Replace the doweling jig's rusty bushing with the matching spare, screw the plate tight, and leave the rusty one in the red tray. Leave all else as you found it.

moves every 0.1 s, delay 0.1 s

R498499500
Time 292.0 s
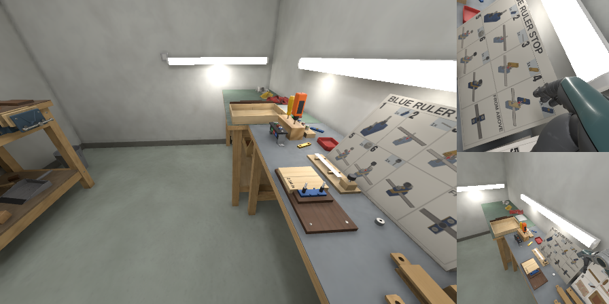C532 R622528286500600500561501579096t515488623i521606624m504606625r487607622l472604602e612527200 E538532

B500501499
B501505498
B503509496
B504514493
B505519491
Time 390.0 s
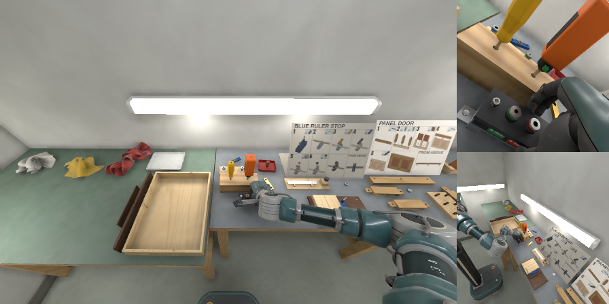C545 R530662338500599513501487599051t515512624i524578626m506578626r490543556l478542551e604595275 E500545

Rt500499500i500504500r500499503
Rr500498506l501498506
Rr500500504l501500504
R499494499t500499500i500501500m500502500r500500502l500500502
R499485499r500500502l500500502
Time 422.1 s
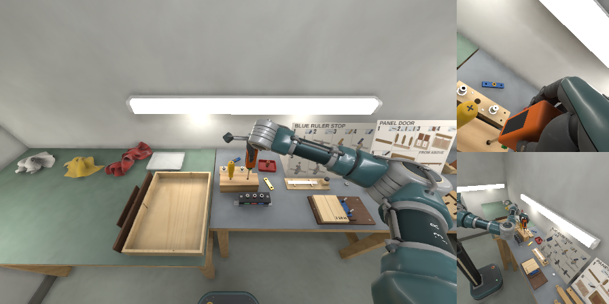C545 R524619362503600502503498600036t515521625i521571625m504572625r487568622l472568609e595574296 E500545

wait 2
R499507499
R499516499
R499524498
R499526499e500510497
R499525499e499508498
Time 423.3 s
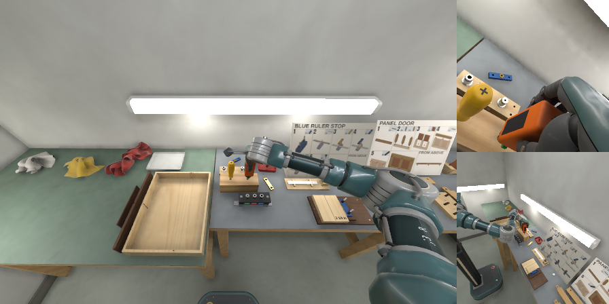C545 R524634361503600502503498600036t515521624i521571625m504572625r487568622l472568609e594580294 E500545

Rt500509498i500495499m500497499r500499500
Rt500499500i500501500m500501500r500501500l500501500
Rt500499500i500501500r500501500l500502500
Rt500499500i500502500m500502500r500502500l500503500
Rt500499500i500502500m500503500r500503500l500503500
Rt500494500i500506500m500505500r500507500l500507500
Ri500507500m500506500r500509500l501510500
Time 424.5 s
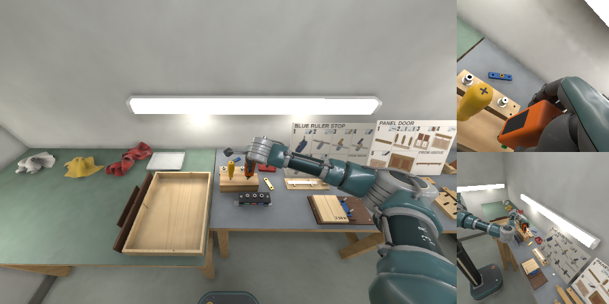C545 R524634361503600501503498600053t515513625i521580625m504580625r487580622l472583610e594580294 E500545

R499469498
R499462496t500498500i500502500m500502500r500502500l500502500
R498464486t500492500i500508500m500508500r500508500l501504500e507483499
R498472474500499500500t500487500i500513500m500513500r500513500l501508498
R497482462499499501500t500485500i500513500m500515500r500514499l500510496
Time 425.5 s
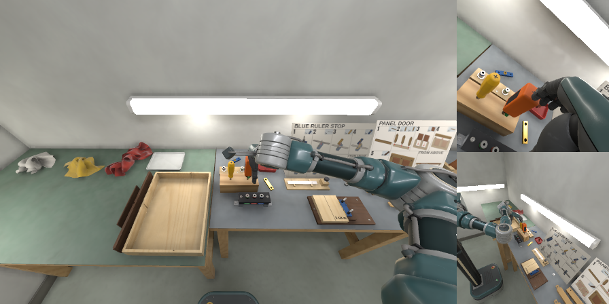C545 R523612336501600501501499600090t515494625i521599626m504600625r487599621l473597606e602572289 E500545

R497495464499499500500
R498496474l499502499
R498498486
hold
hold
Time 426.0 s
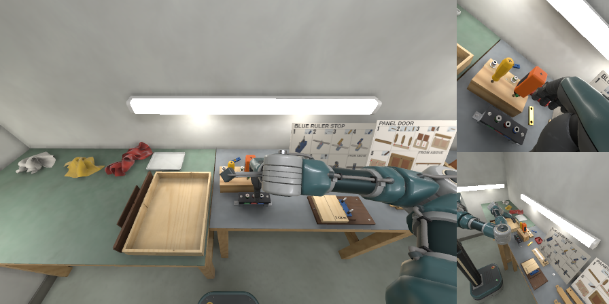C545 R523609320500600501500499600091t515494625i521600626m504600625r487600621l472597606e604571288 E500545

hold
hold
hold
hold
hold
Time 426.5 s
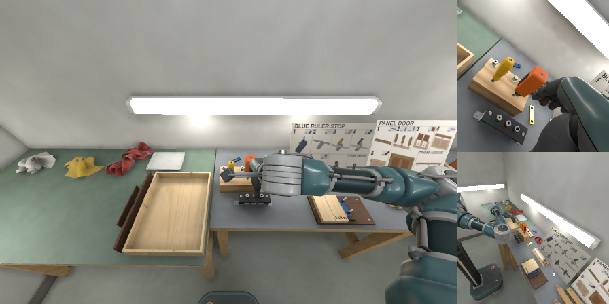C545 R523609320501600500500500600091t515494625i521600626m504600625r487600621l472597606e604571288 E500545

hold
hold
hold
hold
hold
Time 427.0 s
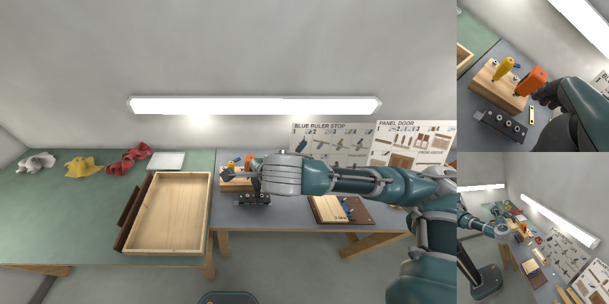C545 R523609320501600500500500600091t515494625i521600626m504600625r487600621l472597606e604571288 E500545

done
